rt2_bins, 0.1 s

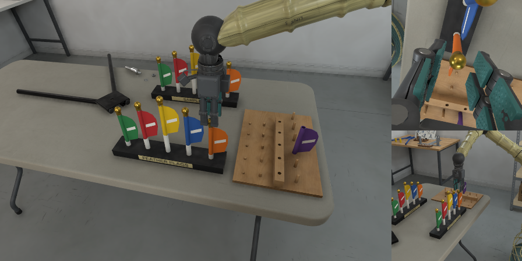R 723 -144 955, 1 -1 -100, 75 -66 1, 38. Camera 235 129 1394, 68 -31 -66, -45 -89 -5

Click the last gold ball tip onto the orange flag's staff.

0 117 123 141 128 128 128 78
